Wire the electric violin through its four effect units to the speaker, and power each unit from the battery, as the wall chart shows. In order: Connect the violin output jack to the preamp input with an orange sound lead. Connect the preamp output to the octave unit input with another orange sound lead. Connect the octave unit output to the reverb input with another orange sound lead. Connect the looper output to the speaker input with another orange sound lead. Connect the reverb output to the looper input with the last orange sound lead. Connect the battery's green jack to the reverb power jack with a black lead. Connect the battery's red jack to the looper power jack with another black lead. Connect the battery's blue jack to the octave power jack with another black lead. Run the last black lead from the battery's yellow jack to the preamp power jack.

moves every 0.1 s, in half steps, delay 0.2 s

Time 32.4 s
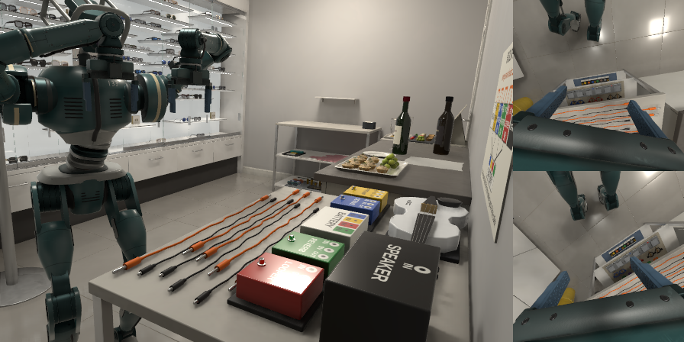C512 R404520501500600500579500561110e346491459 L450522538500600500580500561110e464465611

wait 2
L504500498499500499500
L513500498494498498500
L522502496491496495500
L529502494488496495500e497502519
L536500492485496492500e494502524
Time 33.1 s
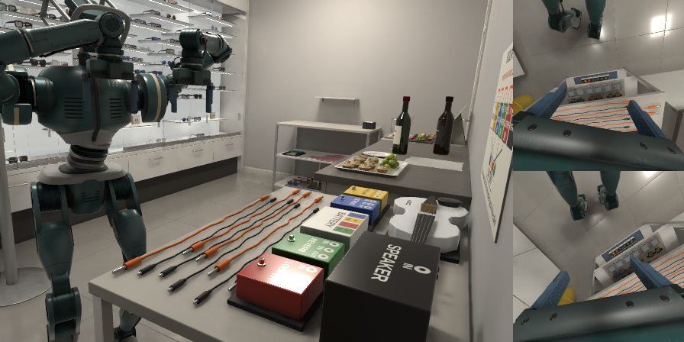C512 R404520500500600500579500561110e346491459 L452522537501600497579501561110e464465612

L544500493481496488500e496508531
L552500493478496486500e498514536
L560498492475496486500e497516537
L566496492474496485500e495520541
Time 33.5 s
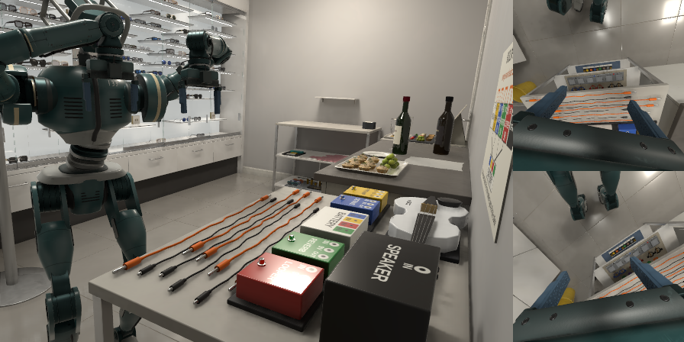C512 R404520501500600500579500561110e346491459 L460522536508599485577503563110e464467617

L568494493473498482500e497524543
L570494493470500479500e497528546
L573492493469500478500e499534547
L570492493467502476500e499540547
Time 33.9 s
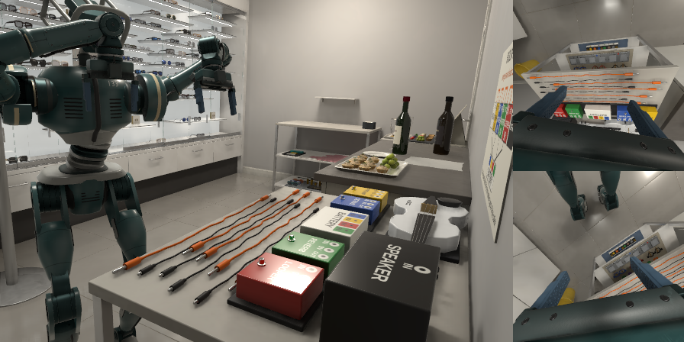C512 R404520501500600500579500561110e346491459 L474521534519592466577507564110e463471626

L566490492466506475500e500548545
L560490489466510472500e501552544
L551490484464512471500e502556540
L538488478466516469500e506562532
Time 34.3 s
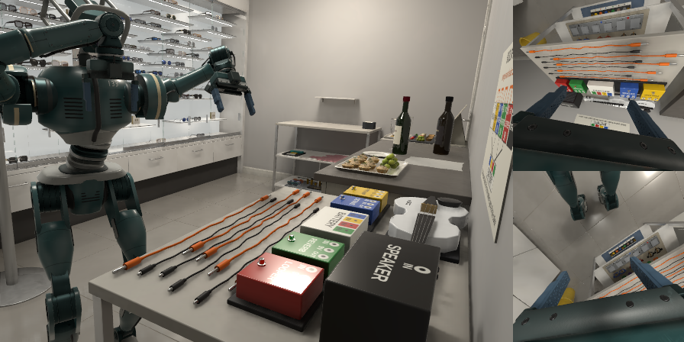C512 R404520501500600500579500561110e346491459 L489520531532576444580510559110e463479636

L525488472466520469500e508568524
L509486463465524467500e511568515
L490482454465530464500e514570505
L476470449463534457500e516570500
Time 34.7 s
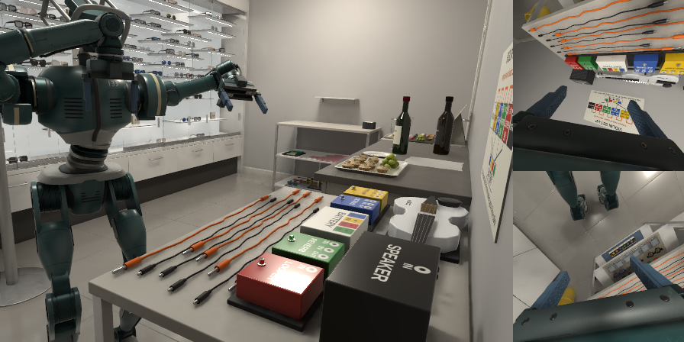C512 R404520501500600500579500561110e346491459 L496517526537551422589505545110e465493642

L479448452465534443500e515560495
L481428459467534425500e515546489
L472424465470532417500
L454428467471532412500
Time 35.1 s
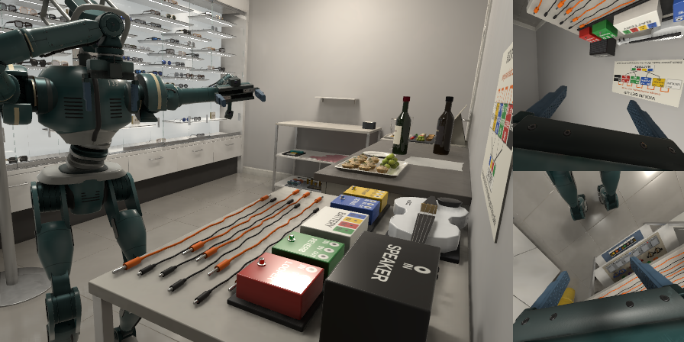C512 R404520501500600500579500561110e346491459 L491508515527515405595479523110e468507642

L437440468473532410500e521536470
L420452469474534405500
L405468472476536407500
Re499502501 L391490475479538404500e523512459
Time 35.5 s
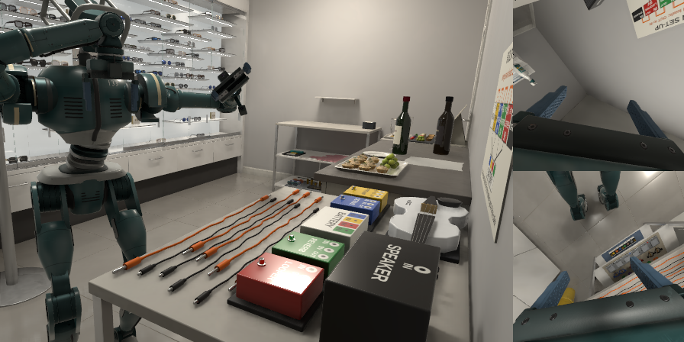C512 R404520501500600500579500561110e346491459 L480494509501482402567427514110e471515638

L387512483481538403500e522502458
L383530490481542401500e522496458
L391552494484544403500e521490455
L405570501486544405500e519484455
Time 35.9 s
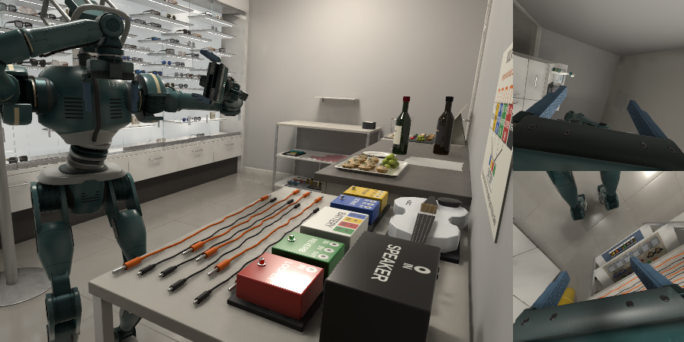C512 R404520501500600500579500561110e346491459 L456493505459480411507402519110e476518629

L420584509489546407500e517478456
Re497498500 L440594516493546408500e513472458
L463600521496546411500e510468461
Re503506500 L486600525502546413500e508462464
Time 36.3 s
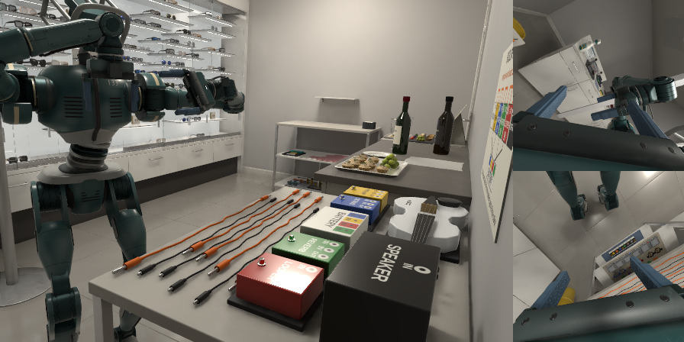C512 R404520501500600500579500561110e346490459 L437509506428512432451421537110e480514620

L510598531505544416500e505458467
L530592535509542420500e501454472
L551580539514540424500e498452475
L566564540516538428500e497456476
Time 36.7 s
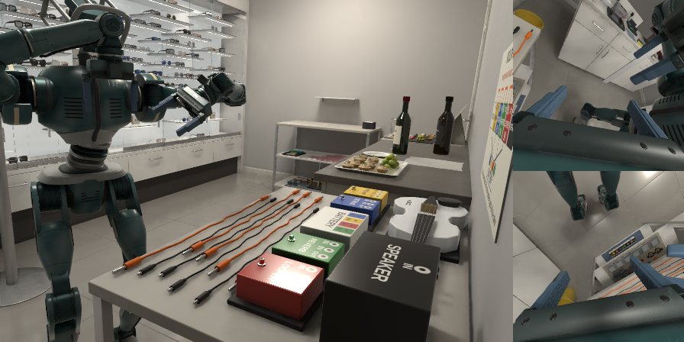C512 R404520500500600500579500561110e346491459 L436530512432558456429461559110e481507612

L576550541519534434500e496458480
L582536540520530438500e493458483
L583522539522524445500e492460485
L583508539523520450500e491462489
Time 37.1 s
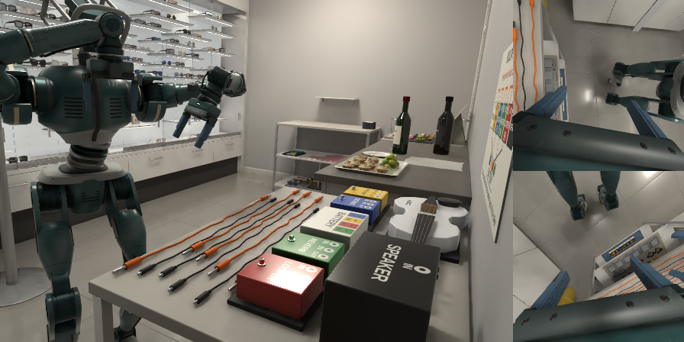C512 R404520501500600500579500561110e346491459 L451543521462590479435490575110e481497608

L579498538523518453500e491464492
L572490537520514459500e490468494
L563486532519510466500e491474495
L553484528518508471500e491476495
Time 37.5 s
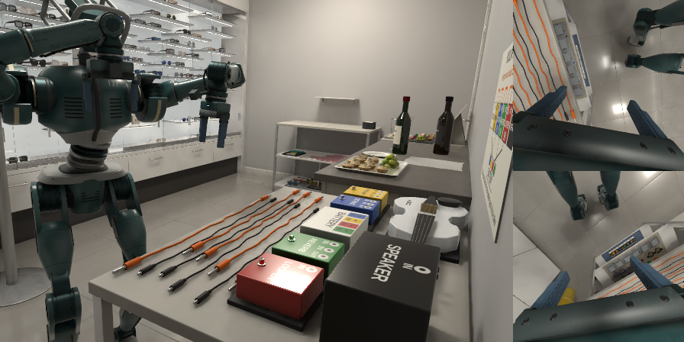C512 R404520501500600500579500561110e346491459 L469544529496600498446500584110e479489606

L543484524516506476500e493480496
L535484521512504481500e494484498
L525488514509504487500
L515492508505502491500
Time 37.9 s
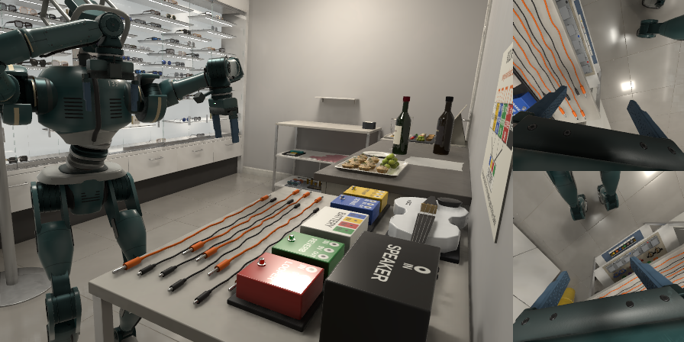C512 R404520500500600500579500561110e346491459 L480541535516598509450500587110e477484605

hold
L501500501
hold
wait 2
B501501500
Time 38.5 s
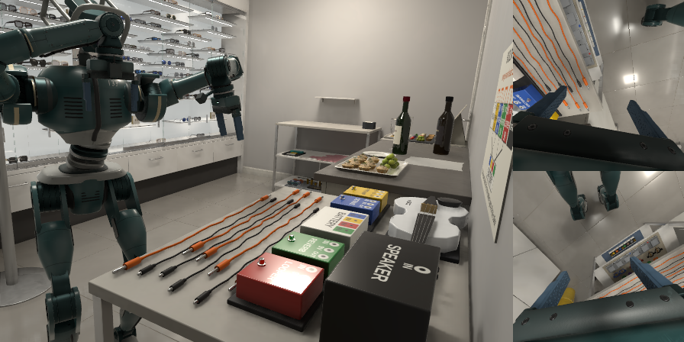C512 R404520501500600500579500561110e346491459 L483539536522597512451500587110e476483605

B502504502
B505508503
B507512504
B509516506
B511519507
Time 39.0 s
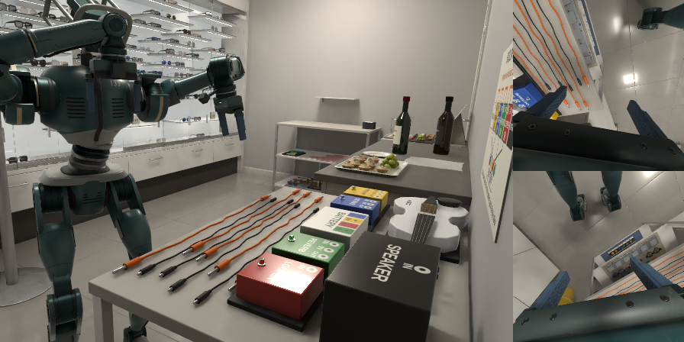C512 R407520501500600500579500561110e349491459 L486539537522597512451500587110e478483606

B514522508
B515525509
B516529511
B518531512
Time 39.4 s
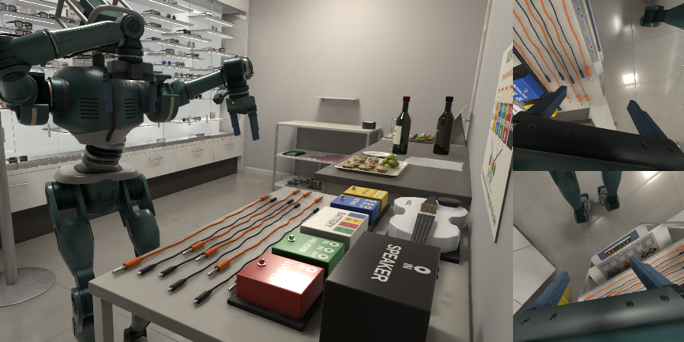C512 R418520504500600500578500563110e360491460 L497539541521597512449500586110e487483609

B520533512
B521535513
B521537514
B522538514
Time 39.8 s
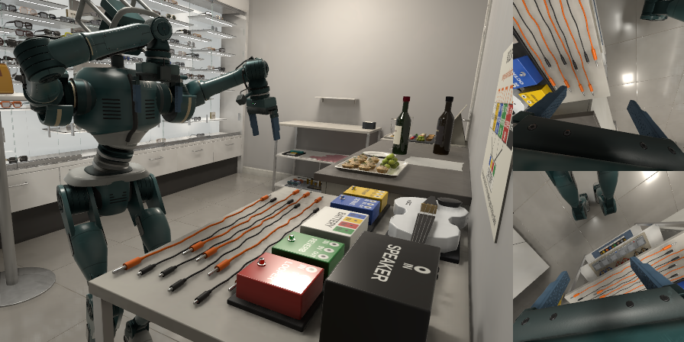C512 R436520508500600500575500566110e379491463 L513540548521597513446500584110e500483616

B522539514
B523539514
B523539515
B523539515
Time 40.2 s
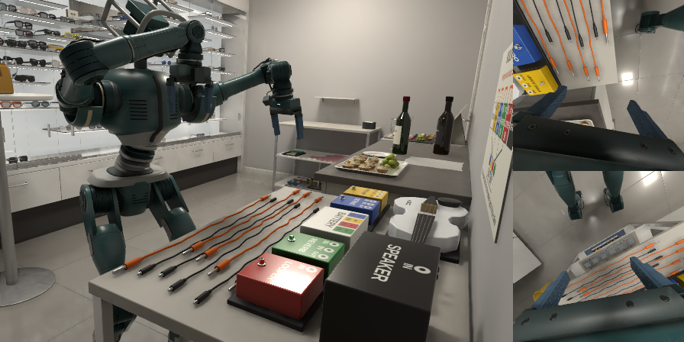C512 R458520514500600500572500569110e402491467 L533539558520597514442500582110e517483625

B522539514
B522538514
B521536513
B520535513
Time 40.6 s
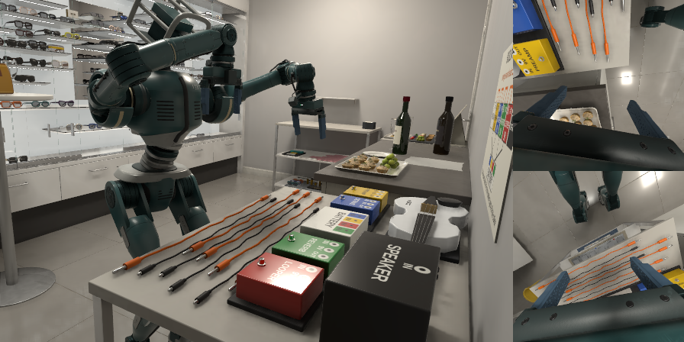C512 R480520522500600500569500572110e426491472 L553540569520597515439500579110e534483635

B519532512
B518530511
B516527510
B514524509
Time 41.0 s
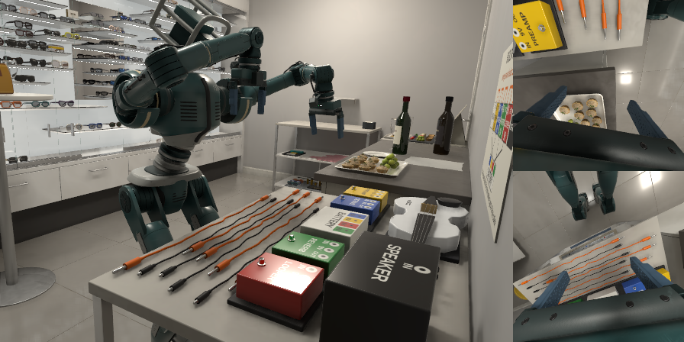C512 R498520529500600500567500575110e447491477 L569540579519597515436500577110e548483644

B512521508
B510518507
B508514505
B506510504
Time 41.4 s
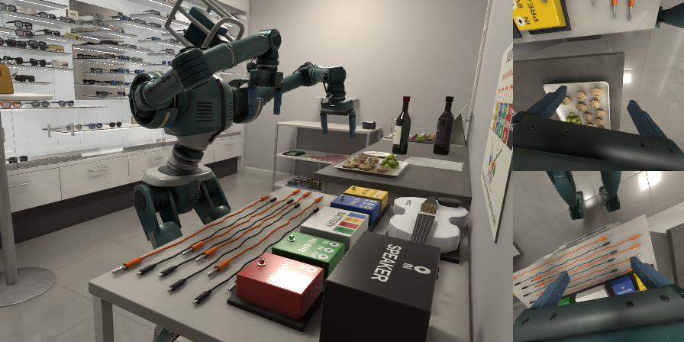C512 R511520534500600500565500576110e462491481 L581540586519597516434500575110e559483651

B504506502
hold
hold
hold
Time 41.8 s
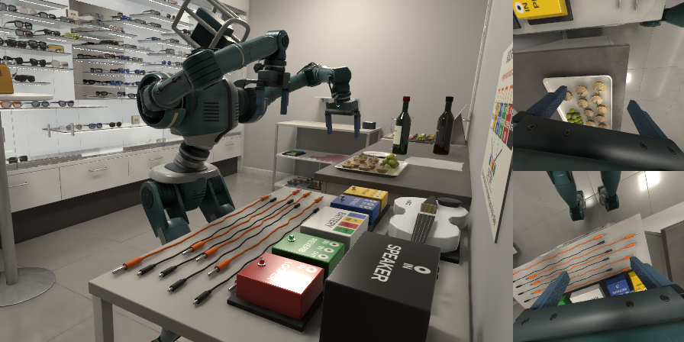C512 R516520536500600500564500577110e468491483 L585540589518597516433500574110e563483654

hold
hold
R492504485497504500460e482490490 L494502495
R481508467496510499460e461476481 L485502490501498499460
R467514444493518499460e430462470 L472504480503496497460
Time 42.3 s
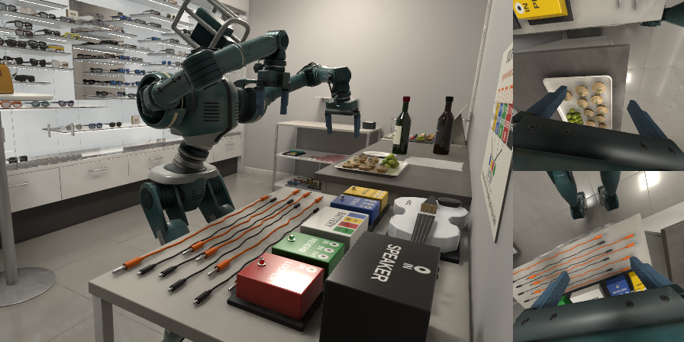C512 R515520536500600500564500577110e468491483 L585540588518597516433500575110e563483654

R454518425491524498460e410460466 L460506473504494498460
R448520414489528498460e406480462 L450506463504494498460
R444522410489530498460 L444508458505494497460
R445524408489530498460 L441510455505494497460
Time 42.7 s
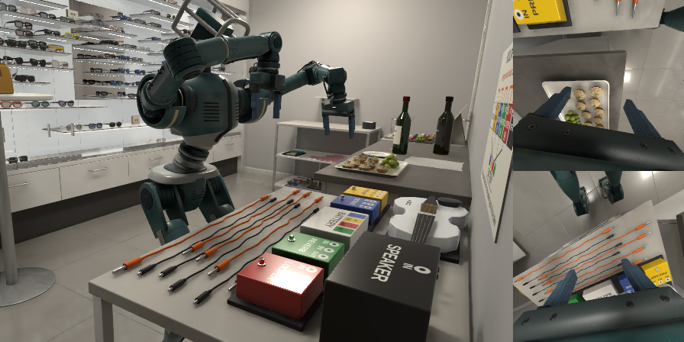C512 R509523525501600495573503569077e455484478 L579541585519596518431500573091e563481650

R445524408487530499462e414502477 L441510455505492497460
R446524410487530499500e413498484 L442508457504492496460
R445522411487530499500e417512485 L441508458504492496466
R446522410487530499500 L439510457505492497500
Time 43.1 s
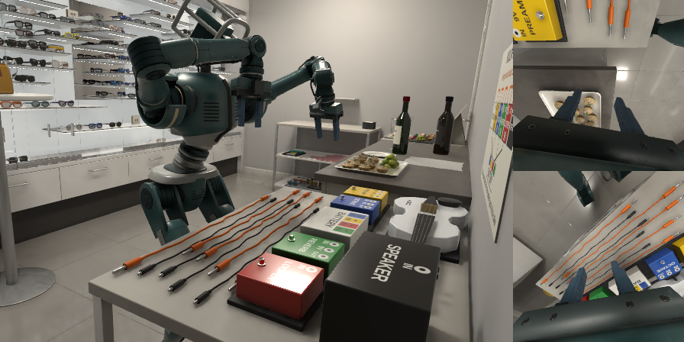C512 R497528506500599486586507550041e436485471 L567542576521595523428499569055e564476637

R445522408486530498500 L439510457504492498500
R445524408487528497500 L439508457504492498500e481486427
R445524411489528498500 L441508458505494497500e477486426
R445524411487530499500 L442508457504494496500e474490426
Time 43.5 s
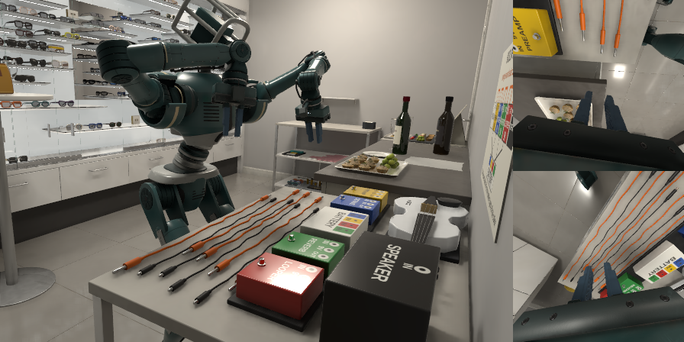C512 R485533486498597477595509529021e419490468 L554544567523593528424499565021e562473622

R445524408487530499500 L441510458504492496500
R446522410486530498500 L441510458505492497500
R445524408486530498500 L439510457505492497500
R446524410487530499500 L439508457504492498500
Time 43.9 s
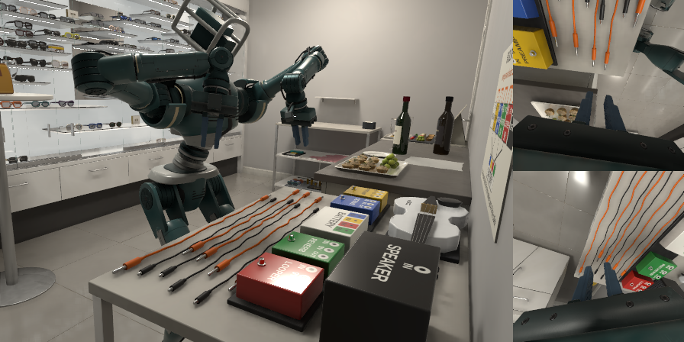C512 R474538467494595470599509507021e404497468 L542546558524591533420499560021e556471606

R445522411487530499500 L442510460504492498500
R445522411486528498500 L445512459505494497500
R447524413487528497500 L448512462504494496500e455508442
R450526415489528498500e479510508 L453518466503494497500e460510449
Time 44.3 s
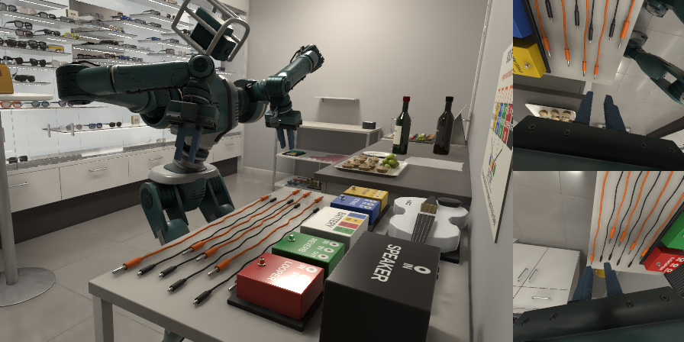C512 R462543447487592463598508484021e394504470 L529548550524589538417499555021e549472591

R456528423489526498500 L460522473503494497500
R465532437490520499500 L469528478
R470538449493516499500 L473530482503498500500
R475538456493514499500 L479528484503498500500
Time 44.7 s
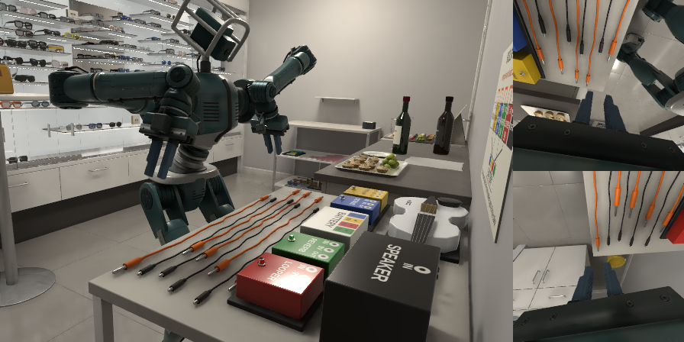C512 R451549429480589459593503463021e389507472 L518552542525588542414500551021e540475580

R476536460493512499500 L482522487501498499500
R481528470496510499500 L488516492
R489516482496506499500 L493510496500498500500
R497508492 L497506497
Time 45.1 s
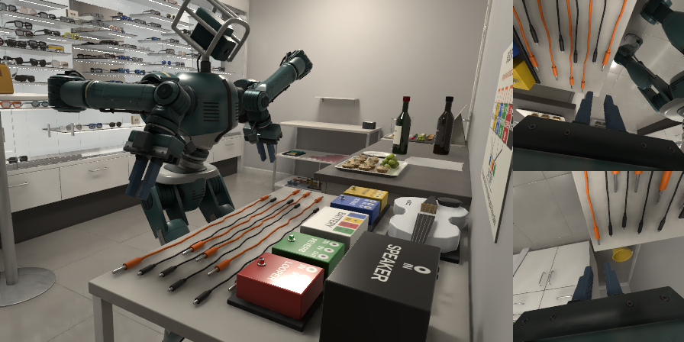C512 R445557419476587457588501453021e388509472 L513558539525587544413500550021e536479573

hold
hold
R500500500
hold
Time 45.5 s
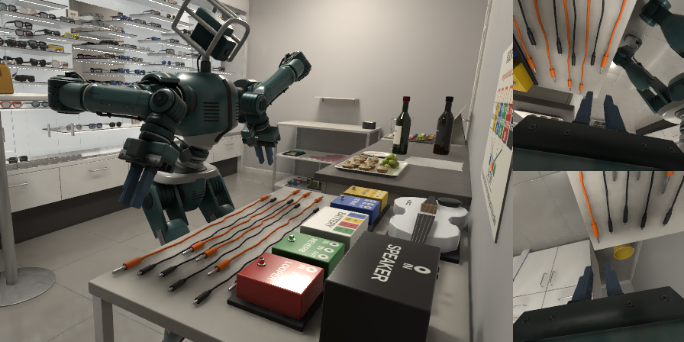C512 R443559417475586456587500451021e388509472 L512559538525587544413500549021e536480572

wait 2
R500504500 L500504500
R500514500e501516499 L500516500e497514500
R500530500e501534499 L500532500e497530500
R500544500e501544499 L500544500e499542499
R500556500e501544499 L500552500e500548497
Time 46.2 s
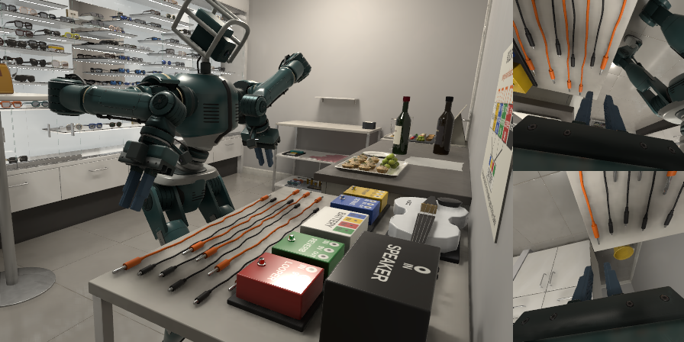C512 R443562417475586456587500451021e388510472 L512562538525587544413500549021e536481572

R500552500e501544499 L500552500e500548497
R500542500e501542499 L500544500e500544500
R500542500e500544500 L500542500e500544500
R500544500e501544499 L500542500e500544500
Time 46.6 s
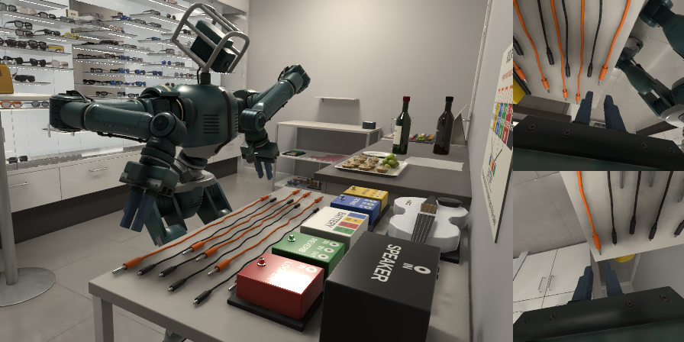C512 R443572417475586456587500451021e388520472 L512573538525586544413500549021e535491572

R499542499e501544499 L500540500e500542500
R500532500e500540500 L500532500e500536503
R500518500e500528500 L500518500e500524503
R500504500
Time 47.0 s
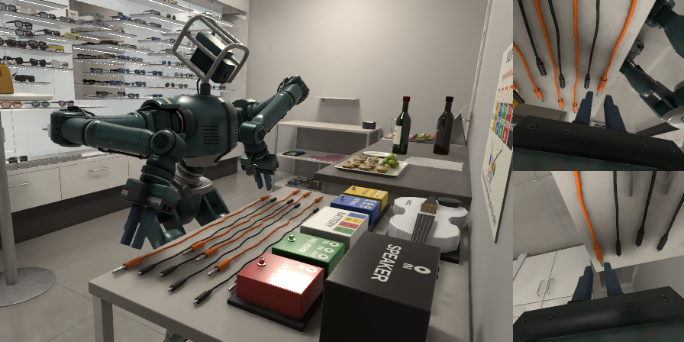C512 R443581417475586456587500451021e388529472 L512581538525586544413500549021e536500572

hold
L500500500
hold
hold
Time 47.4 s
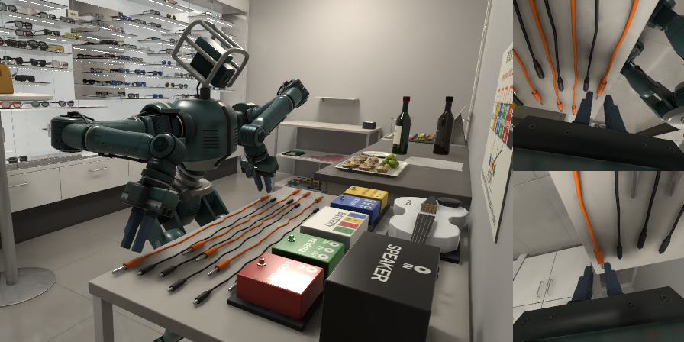C512 R443582417475586456587500451021e388533472 L512582538524587544413500549021e536503572

R503506500 L499506501
R508512499 L496514502499502499500
R508522499501500501500 L496524502
R506528500 L497530503
R503528500 L499528501
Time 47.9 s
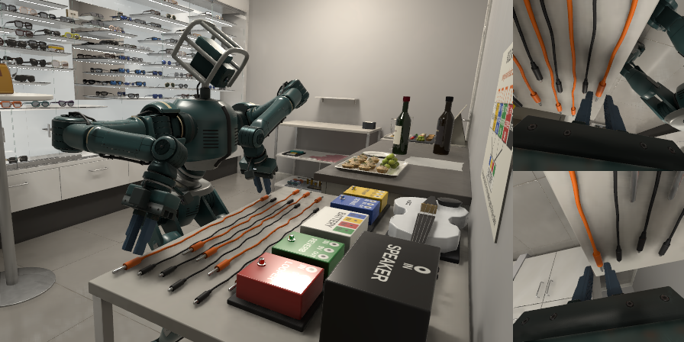C512 R444584417475586456587500451021e389533472 L512584538525587543413501550021e535504572

R501522501 L500522500
R500514500 L500514500
hold
L500502500
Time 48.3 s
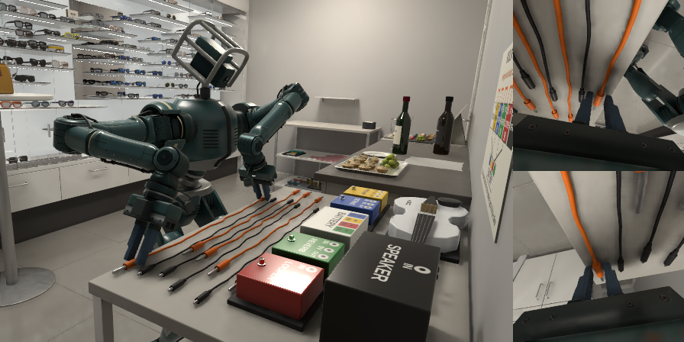C512 R445590417475587457587501451021e390533471 L512590539525587543413500550021e535507571

R500502500501500499479 L500502500500500500479
hold
hold
hold
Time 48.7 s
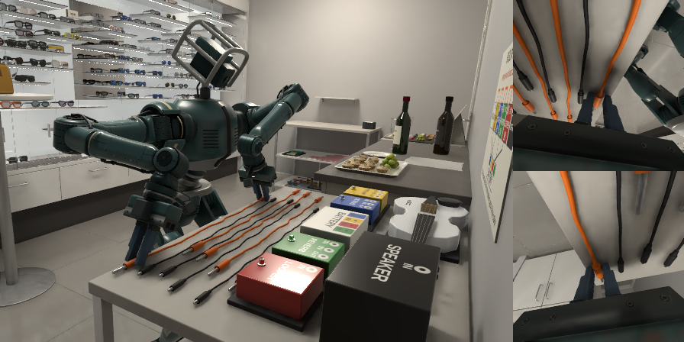C512 R445590417476587457587500451014e390534471 L511590539525587543413500550014e535507570

hold
hold
R500494500 L500492500
R500486500 L501480499
R504472501500502500500 L506464500497498500500
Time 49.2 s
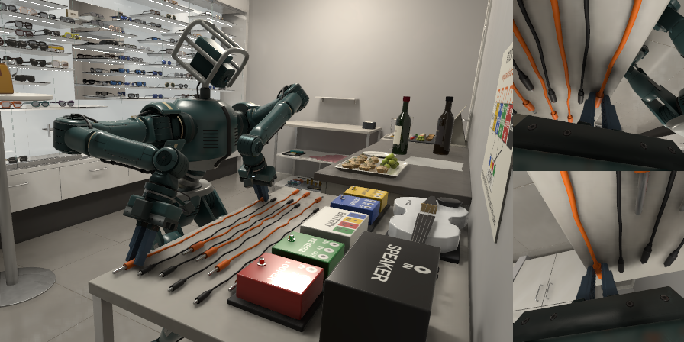C512 R445590417475587457587500451012e390534472 L512590539525587543413500550012e535507570

R509460505501504499500 L511454502496494502500
R521456513505508494500 L524454506489486503500
R529456518511512491500 L536458508483480504500
R541458523513516488500 L545460510479476506500
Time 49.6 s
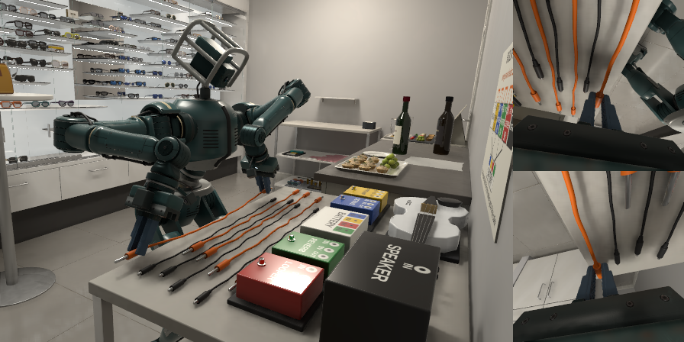C512 R446583418476588459586500449012e391533471 L513582539523588541412501548012e537503573

R547460526515520486500 L546460511479474506500
R548460527516522488500 L546460511479474506500
R549460530516520488500 L547462510479474506500
R549460530516520485500 L549462511479474506500
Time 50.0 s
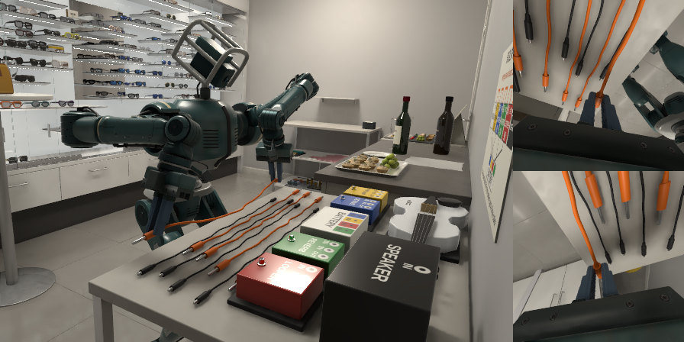C512 R455574423479593471579498438012e396530469 L523574541513594531405504530012e546497586

R548462527516520485500e534478495 L548462513478474504500e526480574
R548462527516520485500e534476495 L546462511478474504500e523484574
R550462528516520485500 L547464510478474504500e521490572
R550466531515522484500 L546470511479474503500
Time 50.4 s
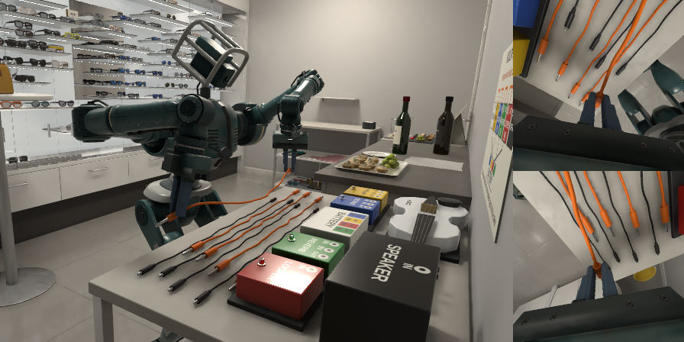C512 R465566429486598485568499427012e404526467 L533566543505599516401503511012e553493602

R550472537512522484500 L543478512480474498500
R551480542510522482500 L540486512480474496500
R554488545509522481500 L539494510480472493500
R554492548509522481500 L539496510481472491500
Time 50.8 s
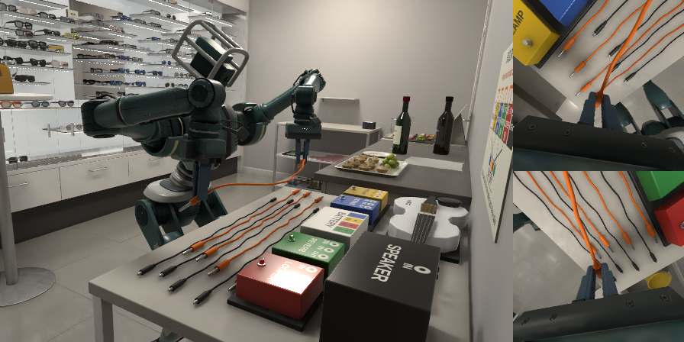C512 R476559436496600496555499417012e410522467 L542560545502600501400502491012e557491616

R554494548507522480500 L538496512481472491500
R554494551507522480500 L538496512480472493500
R554494551507522480500 L539496513480472493500
R554492548506522481500 L540496512481472491500
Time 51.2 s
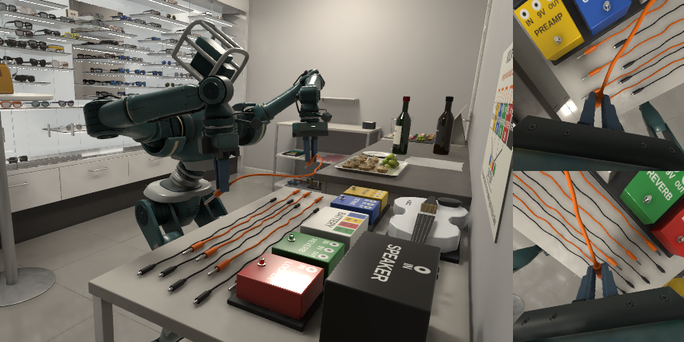C512 R488557446511599502541497409012e412522466 L550559548509599487405505470012e558491627

R554492548507522480500e507494501 L539496510481472491500e494496537
R555492549507522480500 L538496512481472491500e492496536
R555492549507522480500 L538496512481472491500
R557494548507522480500 L540496509481474491500e505512531
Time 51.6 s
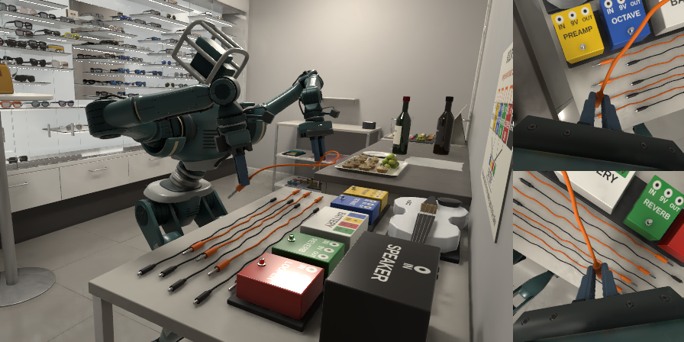C512 R499556457525597504524497403012e414522466 L559558550519595475413504450012e558491636

R558494543507520480500 L543498503482474490500e511520523
R562496539503518479500 L546500490482474487500e510516506
R567498533501518477500 L550500477482476484500e511514488
R572500527501518474500 L555502466483476480500e514514475
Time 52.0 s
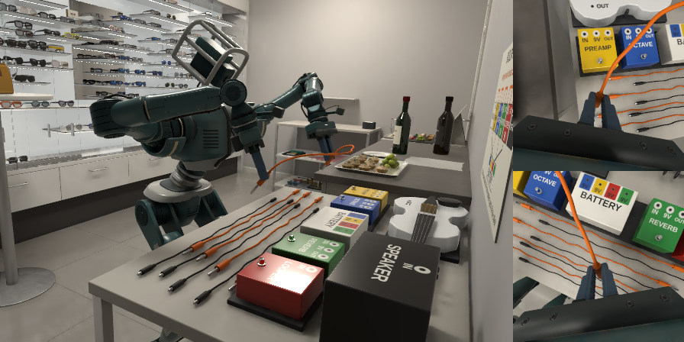C512 R512554467539592503509500400012e416522466 L567558551531589467425502434012e559493642

R577502525500516473500 L560502460483476477500e512510462
R576504522498516475500 L560502457483478477500e506502457
R576502522498516475500 L558502458483480477500
R573502520498516475500 L557502460485480478500e514520457
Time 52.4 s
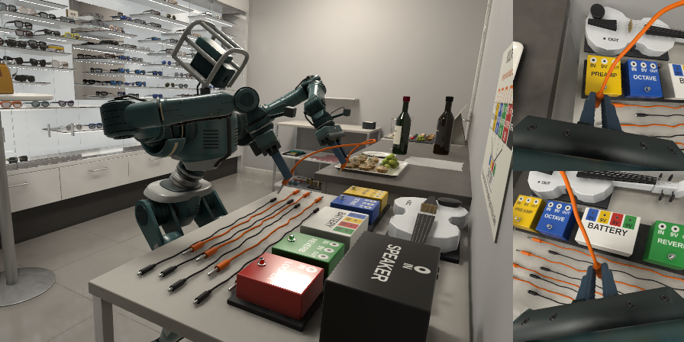C512 R528554473556583497496500400012e422522466 L579558543550579463438502421012e561496637

R572502516498514475500 L556502458485482478500e517530456
R567504506497508476500 L553504459486488480500e513526458
R559504496496504478500 L551504460487494478500e508520461
R553502491496502478500 L550504459489498479500e506518466
